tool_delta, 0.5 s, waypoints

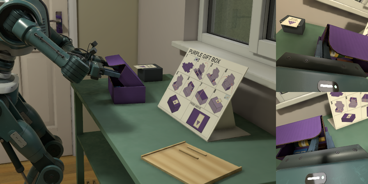R -90 445 1784, 95 27 17, 18 0 -98, 24. L -103 456 1994, 95 26 20, 21 -3 -98, 2. Base. Camera 581, 0 28 96, 100 -2 0

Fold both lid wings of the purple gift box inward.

R512566509519482472506 L499500501500500501498
